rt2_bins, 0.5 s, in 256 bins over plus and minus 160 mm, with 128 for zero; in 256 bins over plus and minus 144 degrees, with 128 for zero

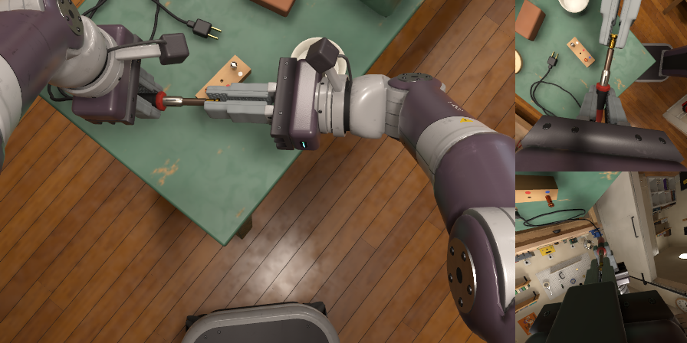R 532 11 160, 19 96 -22, -96 23 14, 9. L 548 96 143, -2 -24 -97, -98 18 -2, 19. Camera 339 -13 824, 16 -2 -99, -11 -99 0

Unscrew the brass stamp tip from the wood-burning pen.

0 127 126 129 124 110 133 255 128 128 128 128 128 128 255
